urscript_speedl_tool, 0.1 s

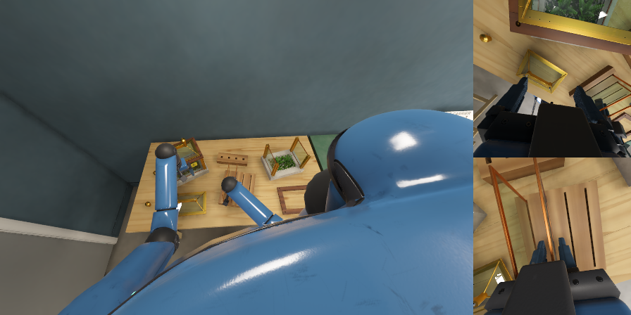R -18 867 353, 6 94 35, 99 0 -15, 27. L -276 739 352, 0 100 0, 89 0 46, 94. Base. Camera 957, 0 84 54, 100 0 0

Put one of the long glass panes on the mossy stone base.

speedl(in_tool([0.001, -0.002, 0.007, 0.00, 0.00, 0.00]), a=5) # right
rq_move(255) # right
speedl(in_tool([0.000, 0.000, 0.000, 0.00, 0.00, 0.00]), a=5) # left
rq_move(0) # left
set_base([0.000, 0.000, 0.00])
